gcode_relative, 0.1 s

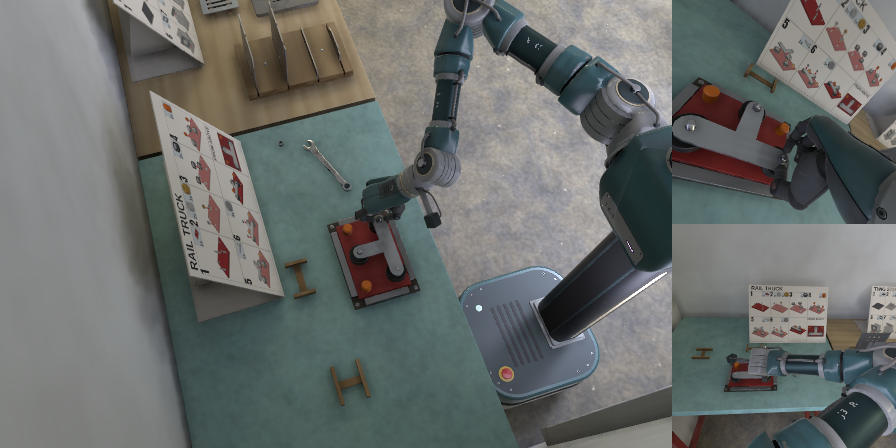R 478 -223 50, 0 -2 -100, 98 -22 0, 9, tips 18 29 107, 18 63 108, 6 44 68, -10 41 59, -22 40 53. Base. Camera 730 291 1245, -12 -40 -91, -96 29 0

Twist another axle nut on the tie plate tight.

G91 G1 X0.7 Y0.9 Z-0.8 A-0.2 B0.0 C9.8 S8.6
M100 (middle) 0.0 0.1 1.1
